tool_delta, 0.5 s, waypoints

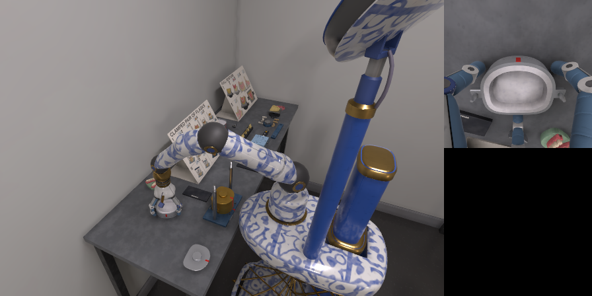R -242 879 780, -1 100 0, -89 -1 47, 105, tips 0 -60 146, 52 30 147, -53 31 147. Base. Camera 902, 0 58 82, 100 0 0

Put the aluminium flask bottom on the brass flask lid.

R499500500500500500470t500531496i459477491m541477491 B500500500
